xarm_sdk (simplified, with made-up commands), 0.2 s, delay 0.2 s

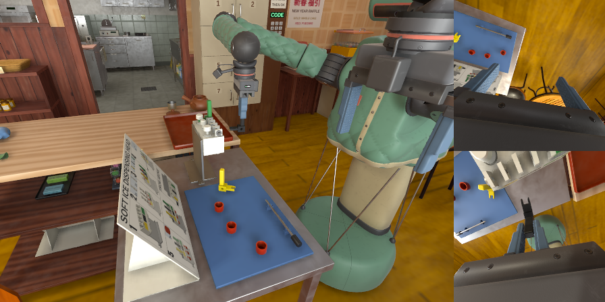R 619 -102 225, 0 1 -100, -28 -96 -1, 17. L 673 389 366, 0 0 -100, 0 100 0, 110. Base. Camera 993 564 519, -37 -78 -50, -91 42 1
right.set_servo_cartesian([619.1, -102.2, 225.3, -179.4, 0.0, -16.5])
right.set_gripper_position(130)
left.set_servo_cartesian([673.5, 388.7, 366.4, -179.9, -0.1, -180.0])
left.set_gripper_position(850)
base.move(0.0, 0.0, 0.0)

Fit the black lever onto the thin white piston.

right.set_servo_cartesian([645.2, -140.4, 239.4, -179.6, 0.0, -6.0])
right.set_gripper_position(0)
left.set_servo_cartesian([673.7, 389.1, 366.0, -180.0, -0.1, -180.0])
